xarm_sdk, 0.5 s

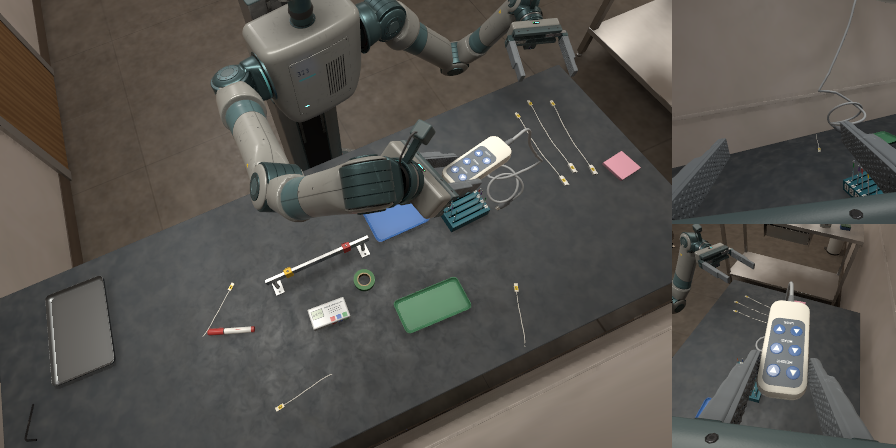R 697 4 530, -4 77 -63, 100 5 0, 55. L 483 501 297, 89 -44 -7, -44 -90 5, 128. Base. Camera 957 -338 1194, -40 14 -90, 51 86 -10
right.set_servo_cartesian([696.6, 4.4, 530.4, -179.7, -50.9, 92.4])
right.set_gripper_position(364)
left.set_servo_cartesian([483.3, 501.3, 296.7, 144.2, -84.9, 9.7])
left.set_gripper_position(850)
base.move(0.0, 0.0, 0.0)

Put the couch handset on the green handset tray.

right.set_servo_cartesian([695.4, 3.4, 531.6, -179.8, -51.3, 92.4])
right.set_gripper_position(276)
left.set_servo_cartesian([482.4, 500.5, 297.5, 145.2, -85.1, 8.8])
base.move(-0.4, -0.1, 0.0)
